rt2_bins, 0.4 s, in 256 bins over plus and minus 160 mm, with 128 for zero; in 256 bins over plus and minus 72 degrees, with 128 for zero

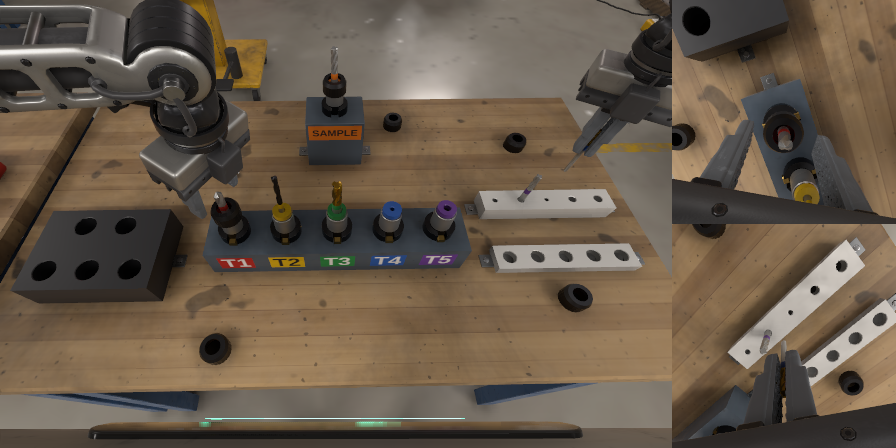R 473 -375 169, 1 0 -100, -49 -87 0, 5. L 388 165 165, 10 17 -98, 86 -51 0, 53. Base. Head 0 57. Camera 110 0 518, 54 0 -84, 0 -100 0

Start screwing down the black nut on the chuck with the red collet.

0 110 190 156 128 128 128 255 128 127 125 123 131 156 132 128 128 128 128 128
